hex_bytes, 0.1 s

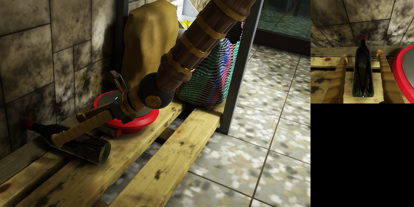R -203 561 803, -76 61 23, 31 3 95, 116. Camera 714, 5 49 87, 99 -10 0

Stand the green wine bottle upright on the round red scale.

7E080B8A57D47B58132BE
